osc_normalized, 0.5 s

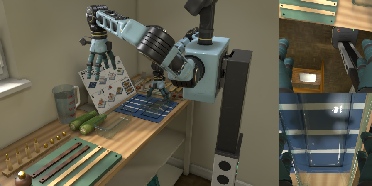R 377 -263 79, 0 0 -100, -99 10 0, 112, tips 19 -68 129, 19 64 131, -19 64 131, -19 -68 129. L 385 339 465, 0 0 -100, 0 -100 0, 112, tips 19 66 131, 19 -66 131, -19 -66 131, -19 66 131. Base. Camera -188 1199 824, 39 -82 -41, -91 -42 -2

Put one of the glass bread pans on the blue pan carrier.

[-0.005, 0.002, -0.013, 0.000, 0.000, 0.000, -1.00, 0.000, -0.158, -0.050, 0.000, 0.253, -0.052, 0.000, 0.252, -0.052, 0.000, -0.238, -0.070, 0.000, 0.000, 0.000, 0.000, 0.000, 0.000, -1.00, 0.000, 0.000, 0.000, 0.000, 0.000, 0.000, 0.000, 0.000, 0.000, 0.000, 0.000, 0.000, 0.000, 0.000, 0.000]
